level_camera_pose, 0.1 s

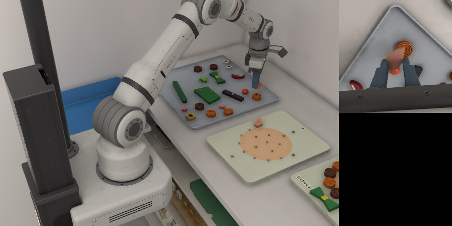R 297 909 1450, 0 100 0, -32 0 -95, 25. Base. Camera 1808, -2 58 81, 100 3 0
R574727613500600500468500405025 B500500500

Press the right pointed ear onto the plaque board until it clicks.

R577727599500600500479500402000
